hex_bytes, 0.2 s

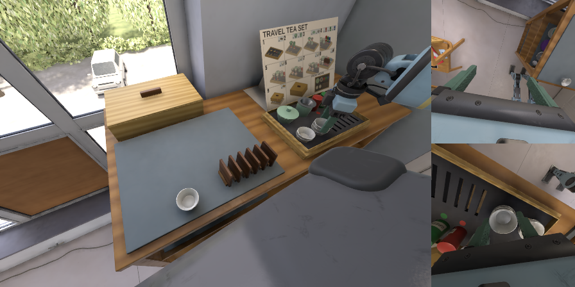R 381 378 399, 1 100 0, -40 0 -92, 58. L -487 148 8, 0 100 0, 87 0 50, 110. Base. Head -30 51. Camera 441, 0 78 63, 100 0 0

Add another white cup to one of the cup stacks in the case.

8017FF80680080080060D800800800800800800000800800800800800
